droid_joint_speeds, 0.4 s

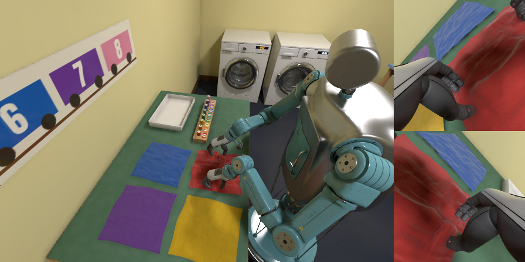R joints 33 19 -50 110 5 -89 52, 465 -87 16, -5 0 -100, 100 0 -5, 43, tips 15 19 124, 21 75 125, 4 78 125. L joints 27 21 -45 115 3 -89 49, 452 109 16, -5 0 -100, -100 -1 5, 41, tips 15 -19 124, 21 -77 125, 4 -74 125. Torso joints 288. Base. Camera 434 641 818, 15 -74 -66, -98 -20 1

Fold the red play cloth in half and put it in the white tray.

[0.00, 0.00, 0.00, -0.01, 0.00, 0.00, 0.00, 0.63, 0.000, 0.010, 0.000, 0.000, -0.004, 0.000, 0.000, 0.011, 0.001, 0.00, 0.00, 0.00, 0.00, 0.00, 0.00, 0.00, 0.67, 0.000, -0.012, 0.000, 0.000, -0.006, 0.001, 0.000, 0.016, 0.000, 0.000, 0.000, 0.000, 0.000]
